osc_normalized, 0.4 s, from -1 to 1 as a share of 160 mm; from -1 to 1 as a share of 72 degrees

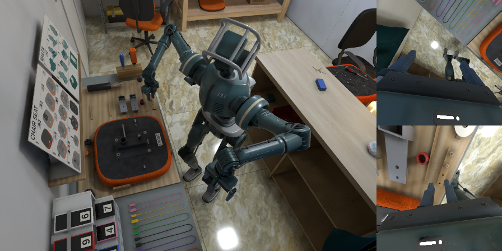R 211 -430 98, 0 0 -100, -99 -12 0, 26. L 448 366 385, 0 0 -100, 0 -100 0, 110. Base. Camera 850 553 1277, -45 -43 -78, -75 66 7

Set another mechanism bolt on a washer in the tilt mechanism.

[-0.142, -0.147, -0.198, 0.004, -0.003, -0.016, 0.54, 0.000, 0.000, 0.000, 0.000, 0.000, 0.000, -1.00, 0.000, 0.000, 0.000]
